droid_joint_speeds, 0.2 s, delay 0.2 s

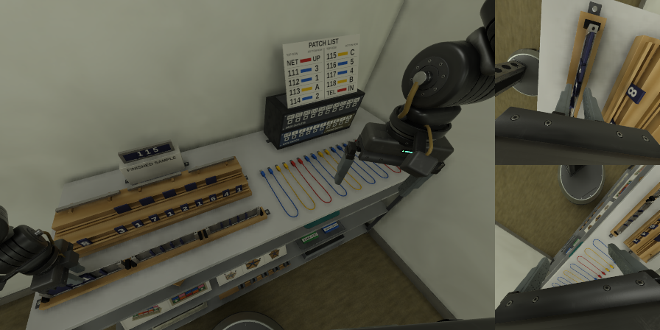R joints 142 43 -112 141 -70 35 -155, 350 -263 405, 0 0 -100, 30 95 0, 110. L joints 88 78 -121 122 -61 -17 59, 313 475 81, 0 0 -100, 94 34 0, 22. Torso joints 893. Camera 130 -5 709, 68 -4 -73, -6 -100 0

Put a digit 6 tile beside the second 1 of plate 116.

[-0.01, 0.00, 0.00, 0.00, 0.00, -0.01, 0.00, 0.00, 0.14, -0.63, -0.06, 0.04, -0.05, 0.06, 0.68, 0.80, 0.003]
